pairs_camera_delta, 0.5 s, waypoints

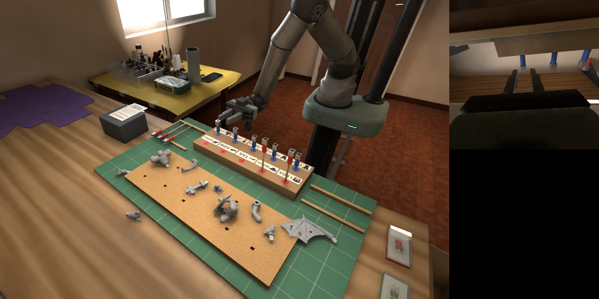R 2 -103 795, -62 41 -67, 79 38 -49, 25. Base. Camera 491, 0 -79 -61

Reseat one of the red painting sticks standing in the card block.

position x=+2 y=-5 z=-6 rotation rx=-1.1 ry=+1.4 rz=-1.9 grip=-8 | base forward=+0 left=+0 turn_left=+0.0
